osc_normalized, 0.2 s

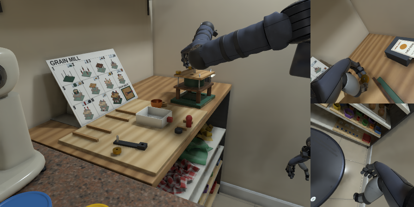R 96 -290 488, -37 0 -93, 93 0 -37, 60, tips 15 9 125, 21 84 126, 4 85 125, -12 85 122, -28 87 109. L 643 18 1069, 0 -1 -100, -100 -2 0, 21, tips 14 -28 124, 23 -65 125, 6 -64 124, -10 -40 63, -21 -39 57. Camera -155 956 1308, 71 -61 -35, -65 -76 -1

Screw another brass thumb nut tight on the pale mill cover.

[-0.001, 0.000, 0.000, 0.000, 0.000, 0.000, -0.25, 0.000, 0.000, 0.000, 0.000, 0.000, 0.000, 0.000, 0.000, 0.000, 0.000, 0.000, 0.000, 0.000, 0.000, 0.000, -0.001, 0.002, -0.001, 0.006, -0.005, 0.186, 0.93, 0.008, -0.056, -0.024, -0.003, 0.032, -0.011, 0.000, 0.030, -0.010, 0.000, 0.003, -0.009, -0.001, 0.000, -0.006]
